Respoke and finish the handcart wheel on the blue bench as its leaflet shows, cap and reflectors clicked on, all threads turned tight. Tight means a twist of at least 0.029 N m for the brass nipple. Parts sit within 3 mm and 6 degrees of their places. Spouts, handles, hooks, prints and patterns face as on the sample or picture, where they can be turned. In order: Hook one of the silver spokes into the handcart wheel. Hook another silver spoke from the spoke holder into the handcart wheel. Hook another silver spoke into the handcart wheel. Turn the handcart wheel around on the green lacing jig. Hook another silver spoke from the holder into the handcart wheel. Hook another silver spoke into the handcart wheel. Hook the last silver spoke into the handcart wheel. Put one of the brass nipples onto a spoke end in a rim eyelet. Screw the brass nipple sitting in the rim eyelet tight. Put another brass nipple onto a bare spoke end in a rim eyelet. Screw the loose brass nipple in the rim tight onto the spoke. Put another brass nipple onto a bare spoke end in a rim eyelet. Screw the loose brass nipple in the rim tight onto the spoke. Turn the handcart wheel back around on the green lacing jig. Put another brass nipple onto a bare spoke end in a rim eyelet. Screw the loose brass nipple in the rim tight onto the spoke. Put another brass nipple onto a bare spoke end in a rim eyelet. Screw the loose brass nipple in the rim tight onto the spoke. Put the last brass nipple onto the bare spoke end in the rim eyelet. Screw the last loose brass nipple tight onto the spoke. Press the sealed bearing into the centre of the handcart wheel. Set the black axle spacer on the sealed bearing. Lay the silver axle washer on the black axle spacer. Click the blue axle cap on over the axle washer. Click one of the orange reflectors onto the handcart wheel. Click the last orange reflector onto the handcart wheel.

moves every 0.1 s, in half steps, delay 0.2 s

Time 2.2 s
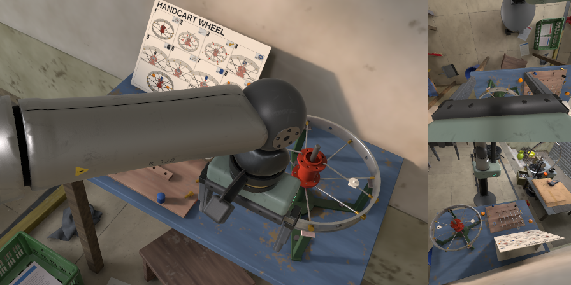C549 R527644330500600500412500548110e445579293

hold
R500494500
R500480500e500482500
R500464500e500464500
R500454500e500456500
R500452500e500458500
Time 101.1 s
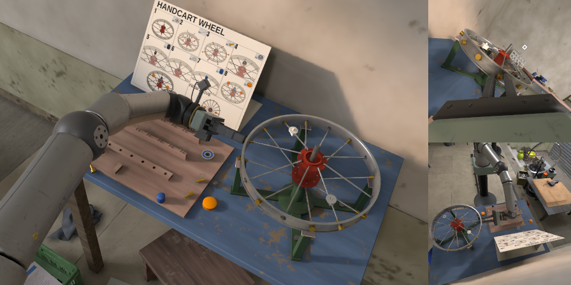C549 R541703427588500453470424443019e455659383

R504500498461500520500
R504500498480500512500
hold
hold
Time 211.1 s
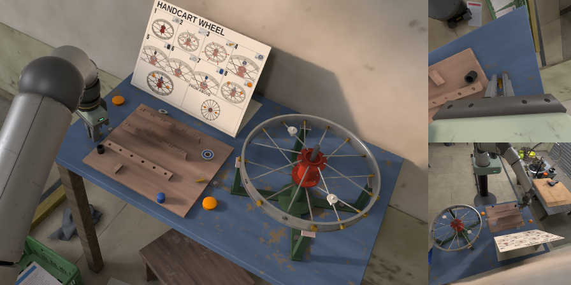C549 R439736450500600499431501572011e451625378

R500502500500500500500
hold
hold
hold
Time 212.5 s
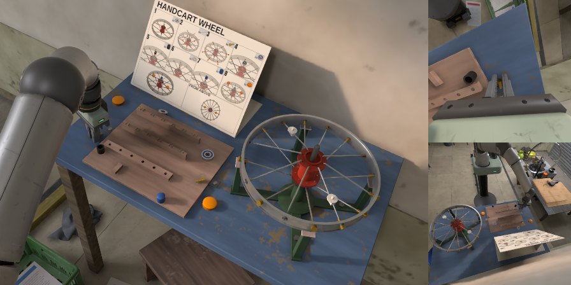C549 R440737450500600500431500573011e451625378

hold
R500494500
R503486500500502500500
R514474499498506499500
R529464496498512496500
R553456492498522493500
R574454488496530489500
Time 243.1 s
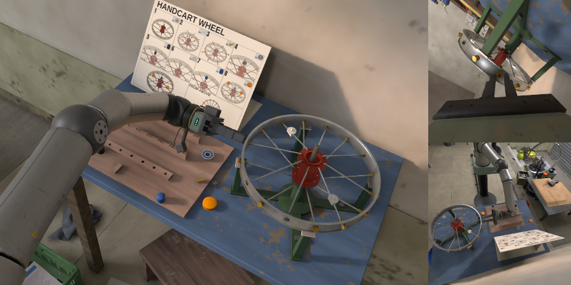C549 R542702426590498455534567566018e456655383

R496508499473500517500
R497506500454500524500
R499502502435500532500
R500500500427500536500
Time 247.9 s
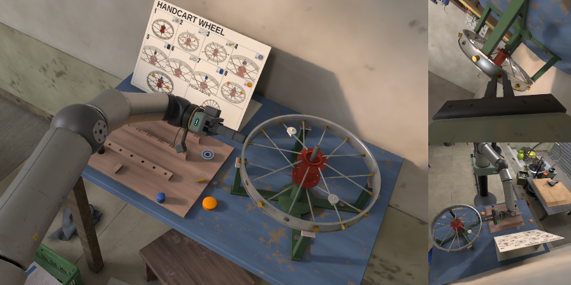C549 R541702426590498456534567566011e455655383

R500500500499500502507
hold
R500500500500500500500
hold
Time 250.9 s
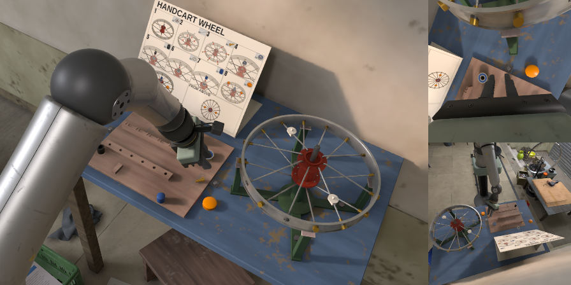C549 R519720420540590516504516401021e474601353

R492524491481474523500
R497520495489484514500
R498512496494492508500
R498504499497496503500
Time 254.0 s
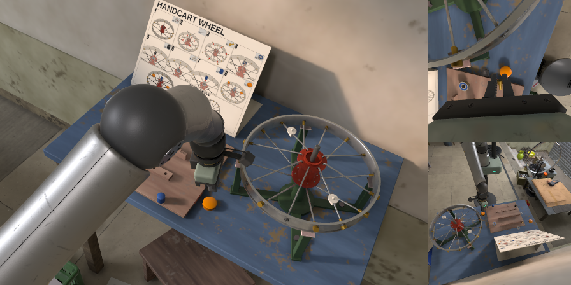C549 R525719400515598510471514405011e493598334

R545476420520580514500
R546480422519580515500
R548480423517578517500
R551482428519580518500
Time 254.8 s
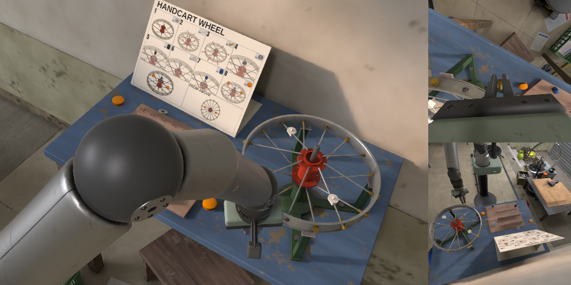C549 R545709365513597522401512503011e493586310

R540496502506532508500
R525496510505518504500
R513496513
R504498508
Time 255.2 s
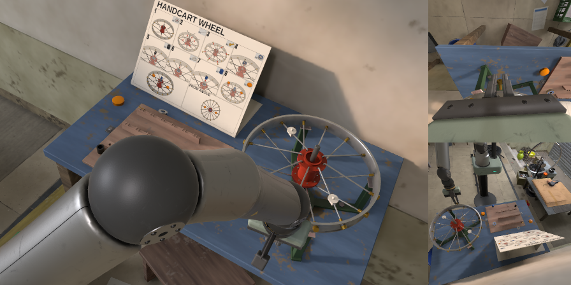C549 R556708361512596525409501541011e497589307

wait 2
R500500500
hold
R503498503
R503498505499500502500
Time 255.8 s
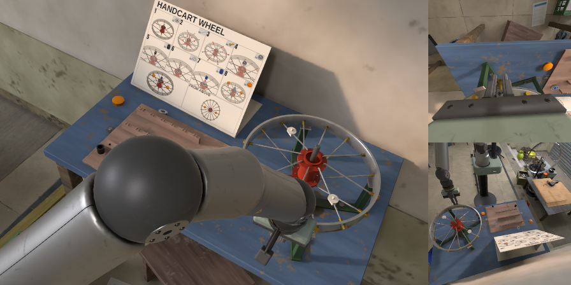C549 R558707363513596526410500543011e498590307

R502498507
R502498504
R502496501
R502496501
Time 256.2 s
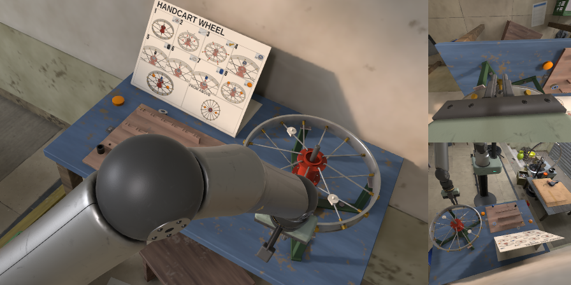C549 R558707364512596525410500543011e498590308

R500496503
R502498501
R503498503
hold
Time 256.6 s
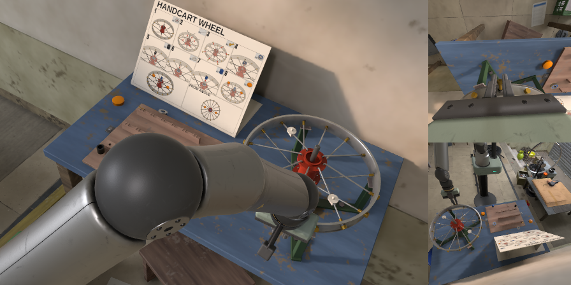C549 R558706365512596525410500543011e498590308

R502498504
R502498504
R503498505
R504498508
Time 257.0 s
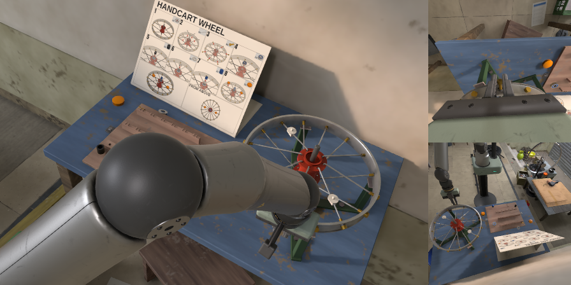C549 R559706365512596525410500543011e498590309

R504498508
R504498508
R504496508
R502496510
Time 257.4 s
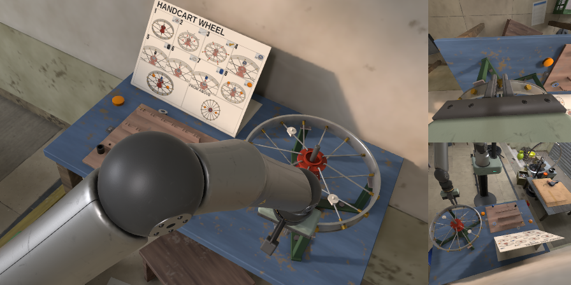C549 R560705367512596525410500543011e498590310

hold
hold
R502500501500500500510
R502500501500500500509
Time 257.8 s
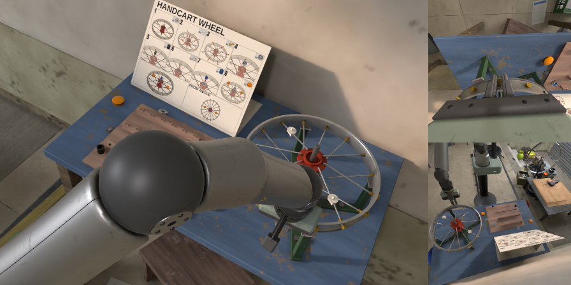C549 R560705368512596526410500543011e498591310

hold
hold
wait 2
R498498496501498498500
R495496491501496496500
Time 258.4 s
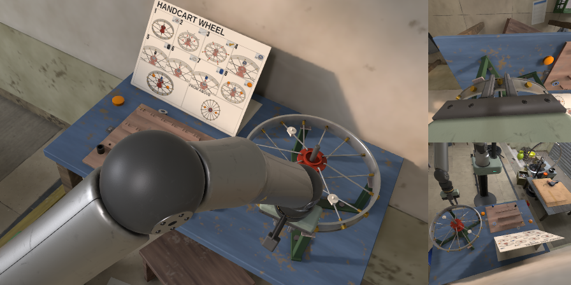C549 R560705368512596526410500543020e498591310

R494494485503490487500
R496496483505482478500
R498498483508472465500
R500496487510462454500
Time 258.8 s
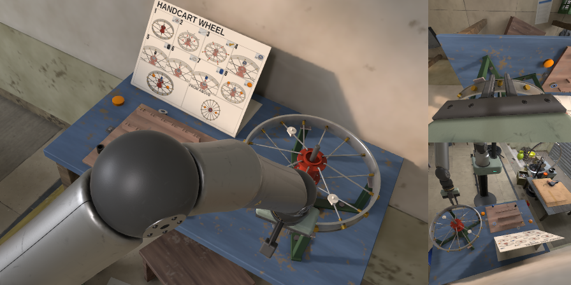C549 R559704366517594528408506538020e497589308

R500498490507454447500
R502500494507452441500
R503500497504450439500
R501498498501448436500
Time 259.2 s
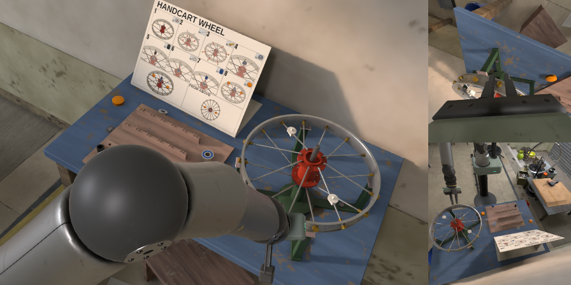C549 R559704363539582541408539510020e494585301

R501500498499450432500
R501500498497452431500
R500500500497454431500
R499498502497456431500e544546503
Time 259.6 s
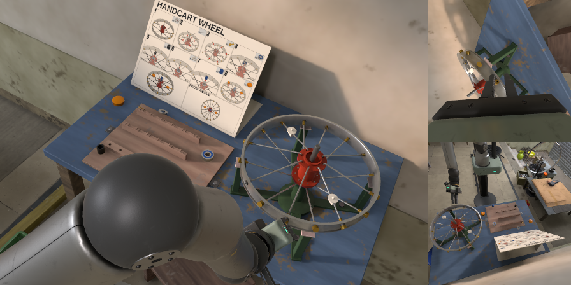C549 R559704363555558560441578478020e497588300

R499498502499458429500
R500498503501462429500
R499498507505466431500
R500498510505470437500
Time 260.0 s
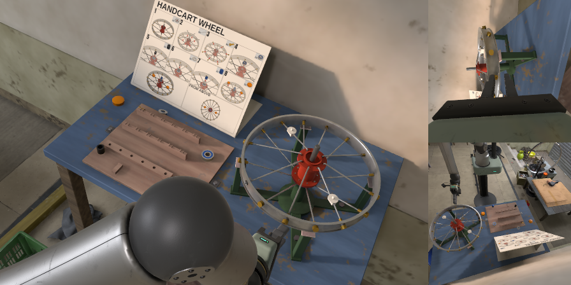C549 R559703363556530577498594465020e506597302

R500498513507476451500
R503498515506482464500
R504500514505490478500
R504500511503496490500
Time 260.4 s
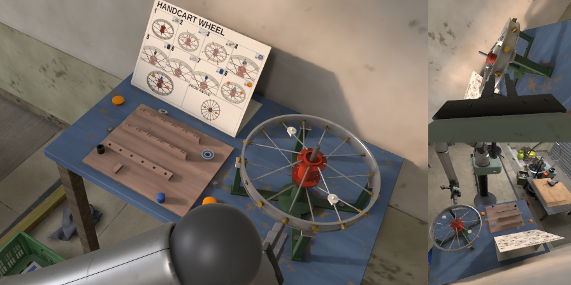C549 R559703365546505589544585472020e515611303

hold
R502500501
hold
hold
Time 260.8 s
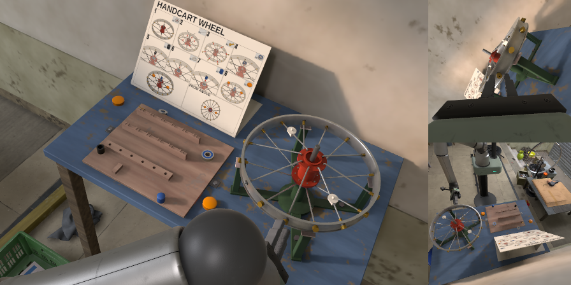C549 R560703367543500590552582476020e517615304

R502500504
R503500505
R504500508498500499500
R504498508
R504498508
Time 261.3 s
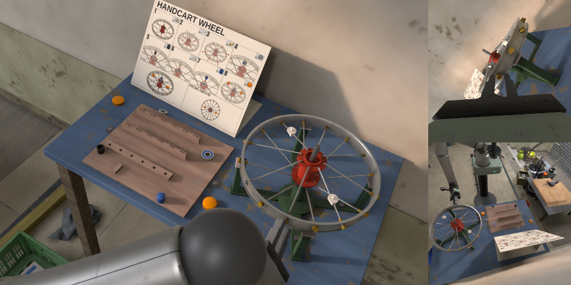C549 R560703368543500590552582475020e517615305

R503500505
R502500504
hold
hold
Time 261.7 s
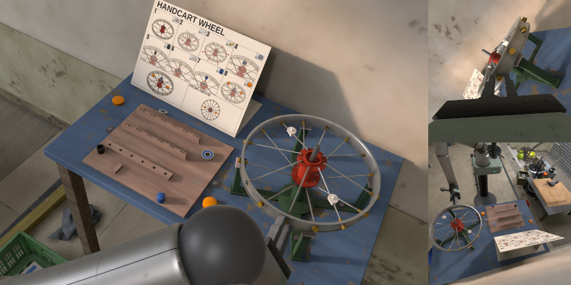C549 R561703369543500590552582475020e517615306

R500500500500502500489
hold
hold
hold
hold
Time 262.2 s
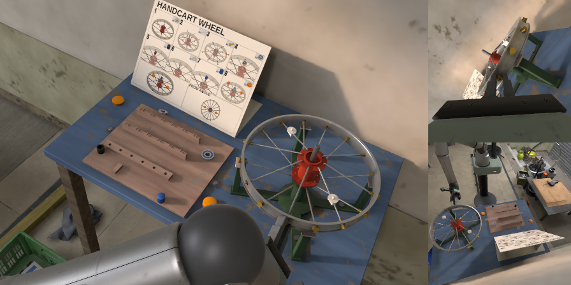C549 R561703370544500590552582475013e517615306

hold
R500500500508500522500e503500484
R500500500520500545500
R501500498531500567500
R501500498537502584500
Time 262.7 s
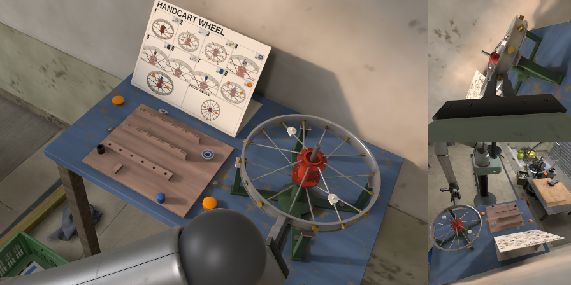C549 R561703370543500590543588479013e517615304

R501500498539502591500
R500500500540502590500e508508452
R500500500540502590500
R500502500542500591500
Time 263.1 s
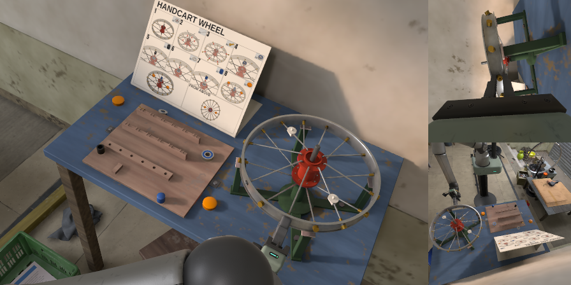C549 R561703370543500590482598508013e519616297

R500502500542500591500
R500502500539500591500
R500502500539500591507
R500500500540500590500e504518454
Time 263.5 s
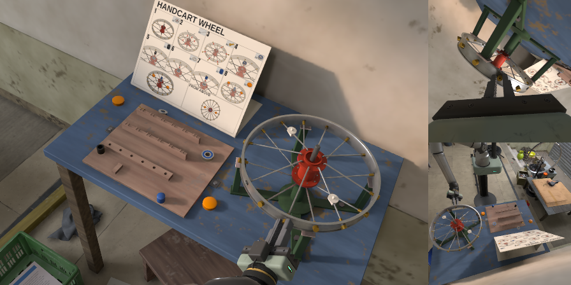C549 R561703369543500590426557536012e520619287

R500500500540500590500
R500500500542502591500
R500500500542502591500
R500500500543502590500
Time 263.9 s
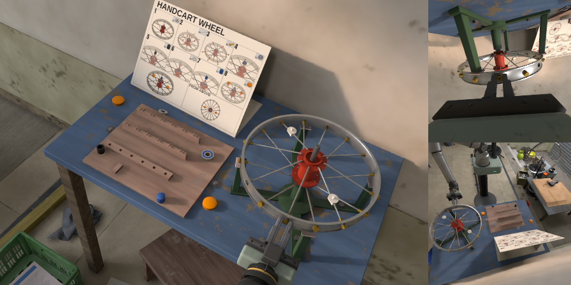C549 R561703369543501590411485543012e521622277

R500500500543502590500
R500500500542502591500
R500500500540500590500e498530455
R500500500540500590500
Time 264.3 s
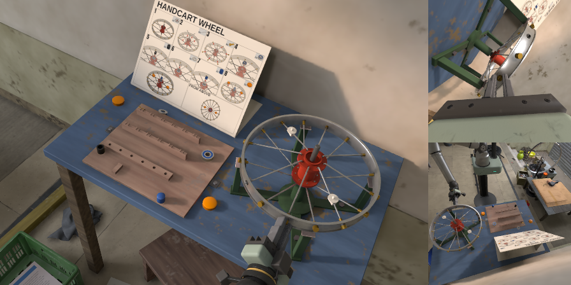C549 R561703369543500590446420526012e521627269

R500500500542502591500
R500500500540502590500
R500500500535502580500
R500500500531502567500
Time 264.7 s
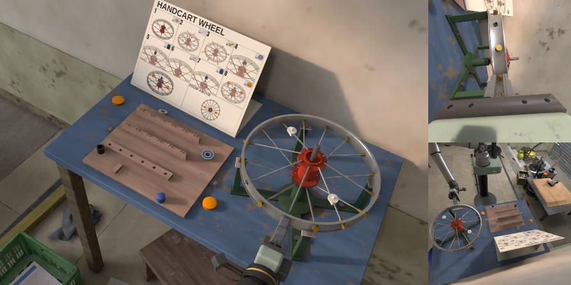C549 R561703369543500590510401495012e521634259

R500500500523500550500
R500500500516500534500
R500500500509500518500
hold
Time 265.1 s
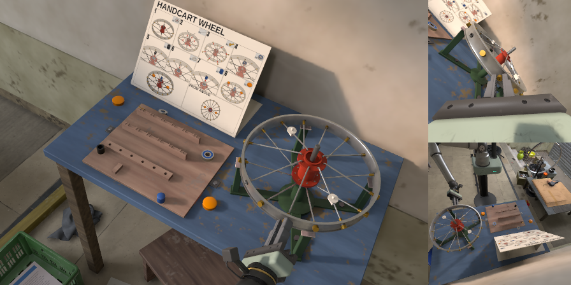C549 R561703369543501590553419475012e519640253

hold
R500500500498500499510
R500500500498500499507
hold
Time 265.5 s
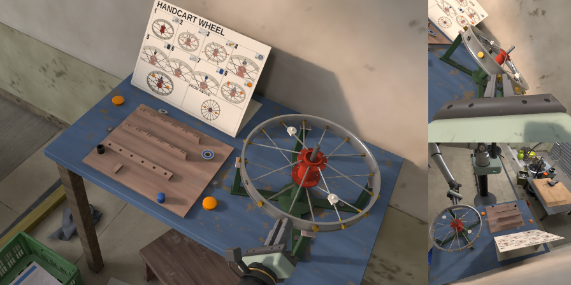C549 R561703369543500590556422473012e519642252

hold
R500500500498500499500
R500500497493500486500
R498500496487500469500
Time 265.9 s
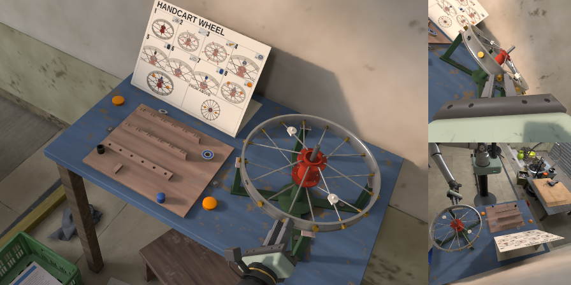C549 R561703369543501590556421474019e519641252

R498500499474500443500
R500502500462500420500
R500500500459498412500
R501500498460498410500e504470537
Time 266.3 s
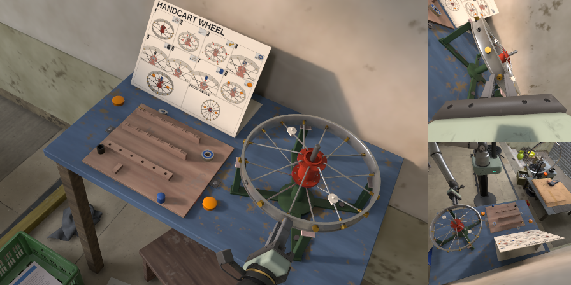C549 R560703369544501590527405488019e520638255

R502500501460500410500
R502500501458500409500
R499498502458500409500
R500498500460500410500
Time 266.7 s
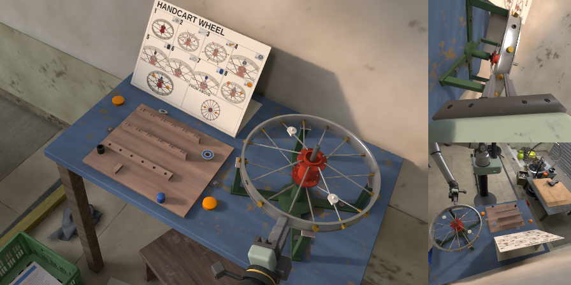C549 R561703369543500590460410519019e521631263

R500500500458500409500e499478536
R500500500458500409500
R500500500459500412500
R500500500457500410500
